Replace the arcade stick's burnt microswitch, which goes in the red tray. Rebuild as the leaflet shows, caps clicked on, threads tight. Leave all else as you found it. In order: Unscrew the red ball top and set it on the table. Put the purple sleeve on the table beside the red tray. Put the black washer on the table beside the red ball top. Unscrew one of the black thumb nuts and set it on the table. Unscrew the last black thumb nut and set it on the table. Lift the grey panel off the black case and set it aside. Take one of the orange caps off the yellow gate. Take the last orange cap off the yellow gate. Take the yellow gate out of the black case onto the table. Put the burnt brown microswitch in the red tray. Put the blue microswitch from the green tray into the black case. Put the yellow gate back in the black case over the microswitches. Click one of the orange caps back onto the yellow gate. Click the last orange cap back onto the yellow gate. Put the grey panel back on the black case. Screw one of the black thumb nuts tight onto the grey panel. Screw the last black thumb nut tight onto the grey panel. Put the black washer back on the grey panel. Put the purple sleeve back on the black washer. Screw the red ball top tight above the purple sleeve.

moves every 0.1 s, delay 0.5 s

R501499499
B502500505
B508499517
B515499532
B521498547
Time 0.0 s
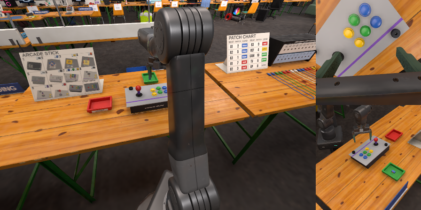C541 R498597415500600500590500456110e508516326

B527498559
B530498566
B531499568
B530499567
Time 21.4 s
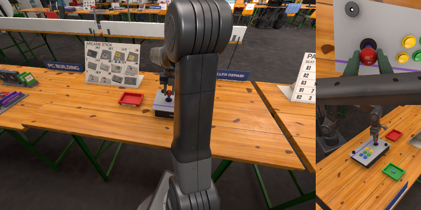C541 R511613403500600500596500527033e513513320

R501499499500447500500
R501499499500448500500
R501499499500448500500
R501499499500447500500
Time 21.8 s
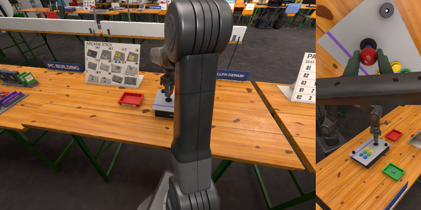C541 R511613403500600500548500588033e513513320

R501499499500447500500
R501499499500447500500
R501499499500447500500
R501499499500451500515
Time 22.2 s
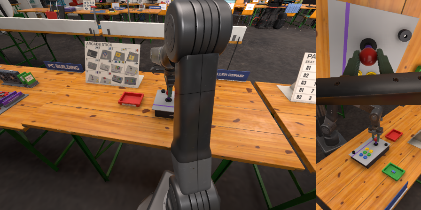C541 R511613403500600500471500596033e513513320

R501499499500468500514
R501500499500487500500
hold
R500499498500499500500
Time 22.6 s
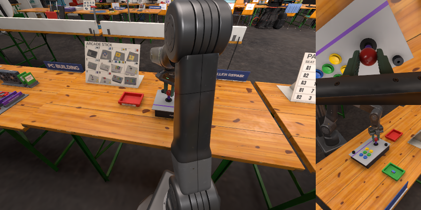C541 R511613403500600500411500545033e513513320

hold
R500499499
hold
hold
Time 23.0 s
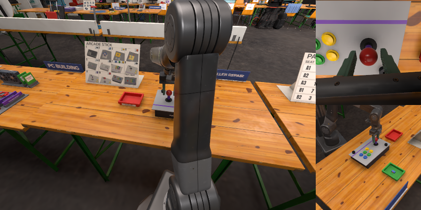C541 R511613403500600500400500507048e513513320

hold
R501499499501523500500
R501499499501546500500
R500499499500553500500
R500500499500554500500
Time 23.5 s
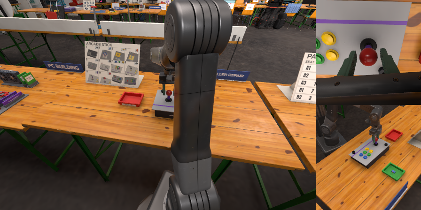C541 R511613403500600500400500507047e513513320

R500500499500554500500
R501499499500554500500
R501499499500554500500
R501499499500554500500
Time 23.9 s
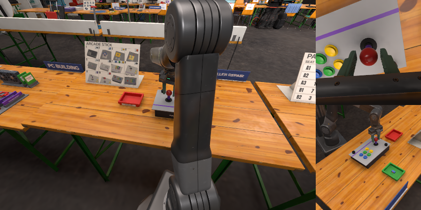C541 R511613403500600500418500557047e513513320

R500499499500554500500
R500499499500554500500
R500500499500553500500
R501500499500553500500
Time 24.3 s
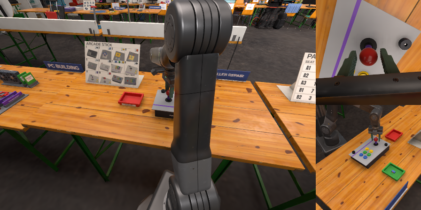C541 R511613403500600500486500599047e513513320

R501499499500554500500
R500499499500554500500
R500499499501554500500
R500499499501554500500
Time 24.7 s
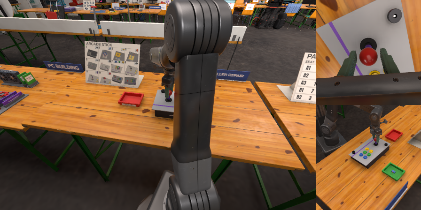C541 R511613403500600500563500578047e513513320

R501499498500554501500
R501500499500554501500
R501500499500554500500
R500499499500554500500
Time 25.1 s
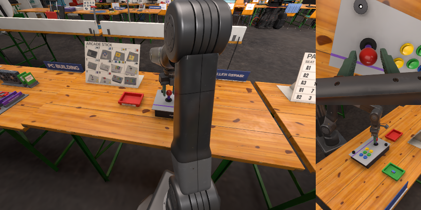C541 R511613403500600500600500507047e513513320

R500499499500554500500
R500499499500554500500
R500499499500553500500
R501499499501550500478
